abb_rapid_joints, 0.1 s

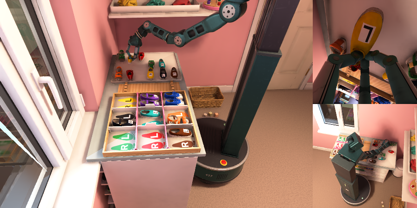R joints 21 46 55 41 -65 152, 674 -100 86, 12 36 -92, -98 -13 -17, 0, tips 0 -10 151, 6 3 152, -5 3 151. Torso joints 570. Base. Camera 145 1092 758, 22 -73 -65, -96 -28 -1
MoveAbsJ [21.2,46.2,54.6,40.8,-65.3,151.7], vmax, fine, tool0;
g_MoveTo 0.0;
Set_thumb [0.0,-10.4,151.4];
Set_index [5.6,3.2,151.7];
Set_middle [-5.0,2.9,150.8];
Set_torso [569.8];
Set_base [0.0,0.0,0.0];

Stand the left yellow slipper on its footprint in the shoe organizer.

MoveAbsJ [21.2,46.3,55.1,40.7,-65.8,152.1], vmax, fine, tool0;
g_MoveTo 37.1;
Set_thumb [0.0,17.5,132.4];
Set_index [-28.2,-16.1,118.7];
Set_middle [26.8,-15.0,120.8];
